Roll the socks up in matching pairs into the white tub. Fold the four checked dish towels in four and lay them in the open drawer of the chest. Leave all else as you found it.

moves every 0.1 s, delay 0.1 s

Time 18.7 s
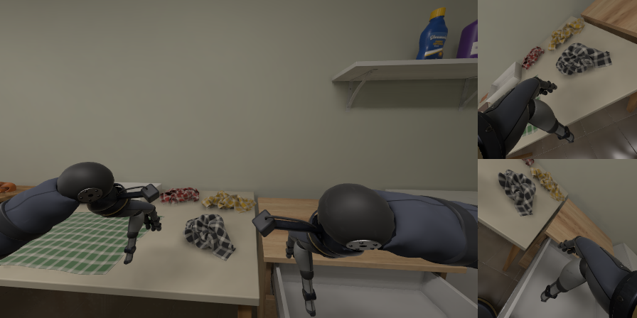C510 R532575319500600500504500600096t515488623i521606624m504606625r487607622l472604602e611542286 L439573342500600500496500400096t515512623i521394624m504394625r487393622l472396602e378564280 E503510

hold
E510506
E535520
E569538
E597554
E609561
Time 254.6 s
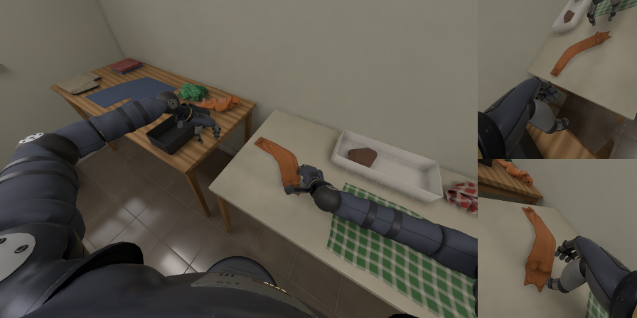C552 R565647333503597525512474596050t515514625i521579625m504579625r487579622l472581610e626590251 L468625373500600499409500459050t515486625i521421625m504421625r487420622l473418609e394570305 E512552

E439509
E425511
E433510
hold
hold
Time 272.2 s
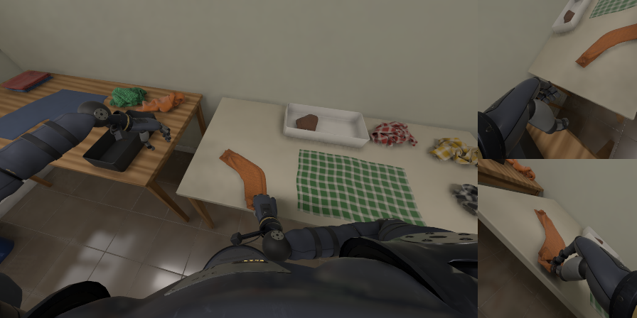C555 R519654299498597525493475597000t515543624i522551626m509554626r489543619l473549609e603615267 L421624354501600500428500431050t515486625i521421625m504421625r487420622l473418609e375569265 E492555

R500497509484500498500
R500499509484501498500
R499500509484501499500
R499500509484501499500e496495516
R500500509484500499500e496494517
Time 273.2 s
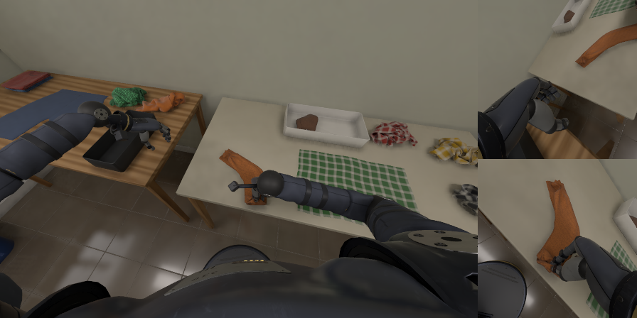C555 R519654307501594467495533594000t514543624i522551626m509554627r489543619l473549609e598611281 L421624354501600500428500431050t515486625i521421625m504421625r487420622l473418609e375569265 E492555

R499501509487500499500
R499501508487500500500
R500501507488501500500
R500503507489501499500
R500504507489500499500
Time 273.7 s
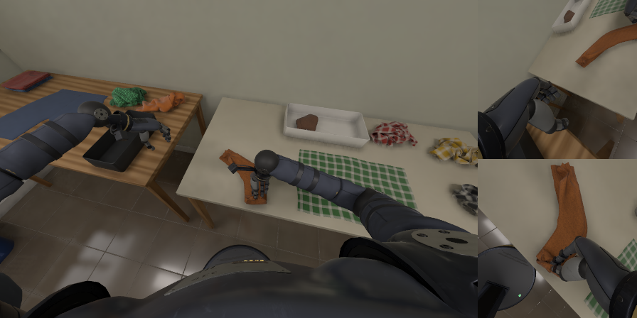C555 R518654311502584445496555584000t514543624i522551626m509554627r489543619l473549609e594611286 L421624354501600500428500431050t515486625i521421625m504421625r487420622l473418609e375569265 E492555

R500504507490500500500
R500504506490500500500
R500505506491500499500
R500506506492500499500
R500506505492500500500
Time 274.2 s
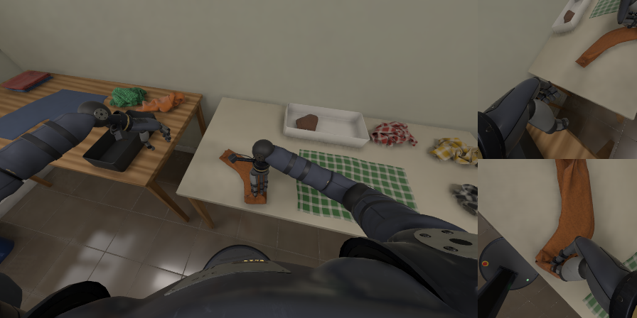C555 R518656314503572431497570572000t514543624i522551626m509554627r489543619l473549609e589611290 L421624354500600500428500431050t515486625i521421625m504421625r487420622l473418609e375569265 E492555

R500505504492500500500
R500505504492500500500
R500505504493500500500
R500503503496500500500
hold
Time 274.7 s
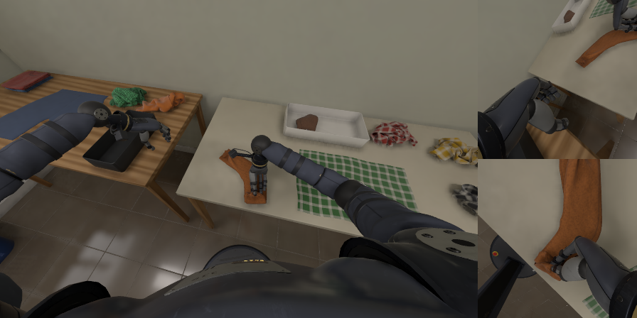C555 R518659316503561421497579561000t514543624i522551626m509554627r489543619l473549609e584611293 L421624354501600500428500431050t515486625i521421625m504421625r487420622l473418609e375569265 E492555

hold
hold
hold
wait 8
R500499501
R500498502
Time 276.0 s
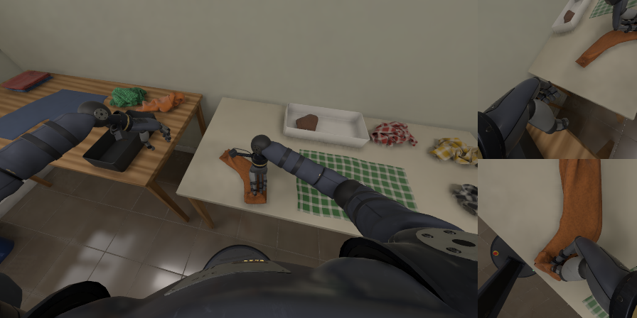C555 R518659316503561421497579561000t514543624i522550626m509554627r489543619l473549609e584611293 L421624354501600500428500431050t515486625i521421625m504421625r487420622l473418609e375569265 E492555

R500498503
R501499503501500499500
R501499502
hold
hold
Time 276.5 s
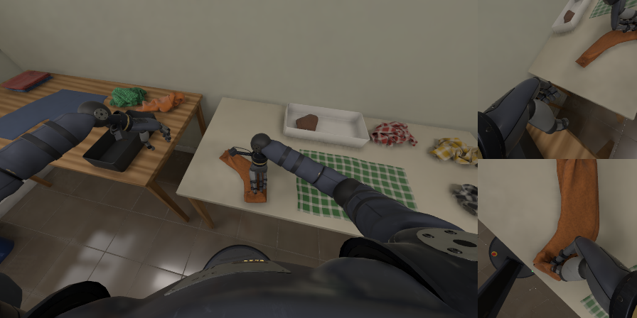C555 R518658317504562421498579562000t514543624i522550626m509554627r489543619l473549609e584610294 L421624354501600500428500431050t515486625i521421625m504421625r487420622l473418609e375569265 E492555

R500499500
R500498501t505532482i497480490m496486493r500502501l500501500
Rt503513494i498497498m496495496r499509502l499505500
R500498501t502500500i499501499m496498498l499507500
R500498501t502487501i500512500m498509499r499518502l500513500
R500498501t503485501i500513499m498510499r500513501l500511500
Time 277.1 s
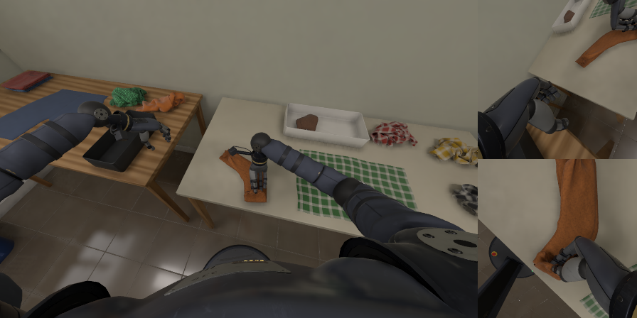C555 R518658318504562421498579562000t512543623i521553626m505555626r488549621l472553609e583610294 L421624354501600500428500431050t515486625i521421625m504421625r487420622l473418609e375569265 E492555

Rt502486500i500512499m499510499r500511500l500508500
Rt500495500i500504500m500503500r500504500l500505500
Rt499500500i500499500l500502500
Rt500502500
Rm500499500
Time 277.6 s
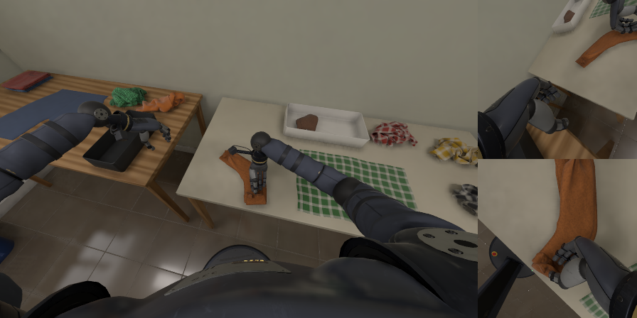C555 R518657318504562421498579562021t515529624i521564625m504564625r488564622l472566609e583610294 L421624354501600500428500431050t515486625i521421625m504421625r487420622l473418609e375569265 E492555

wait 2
R500499503
R500498507
R499497510
R499496510
R500495510
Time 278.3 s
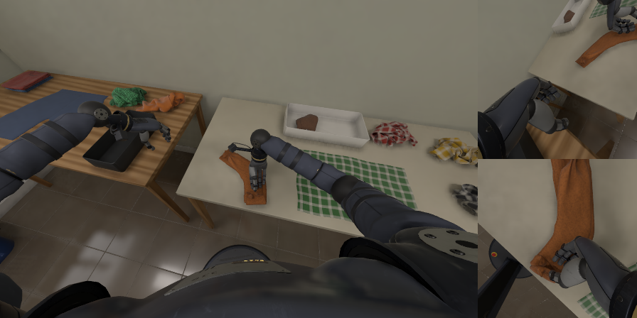C555 R518656321504562421498579562019t515530624i521564625m504564625r488564622l472566609e582609296 L421624354501600500428500431050t515486625i521421625m504421625r487420622l473418609e375569265 E492555

R500494510
R500492509503500501500
R499490507507500501500
R500489505509500500500
R500488504510500500500
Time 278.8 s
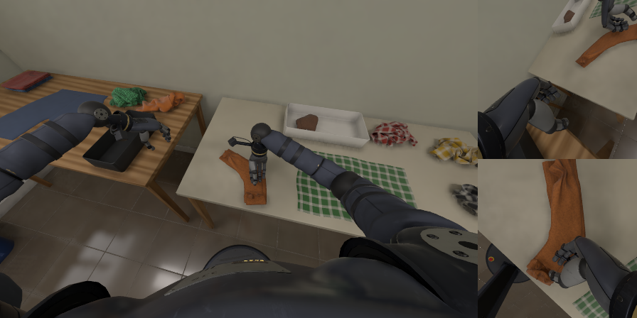C555 R518652326503568427497573568019t515530624i521564625m504564625r488564622l472566609e582607298 L421624354501600500428500431050t515486625i521421625m504421625r487420622l473418609e375569265 E492555

R500488503509500501500e510494501
R500488501508500501500
R501489501507500501500
R500491500506500501500
R500495500503500500500
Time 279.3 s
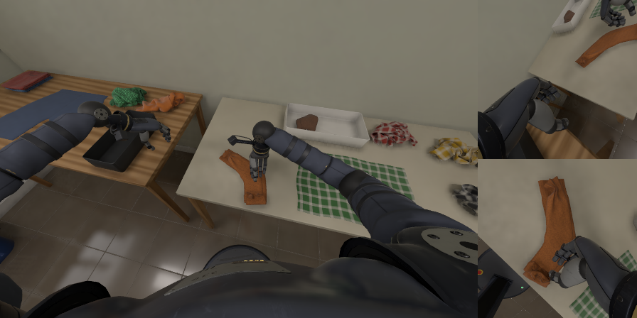C555 R518646328502578438496562578019t515530624i521564625m504564625r488564622l472566609e587605298 L421624354501600500428500431050t515486625i521421625m504421625r487420622l473418609e375569265 E492555

hold
hold
hold
R500498497504500500500t500499500i500501500m500501500r500501500l500501500
R500497493508500500500t500498500i500502500m500502500r500503500l500503500
R501497491510500500500
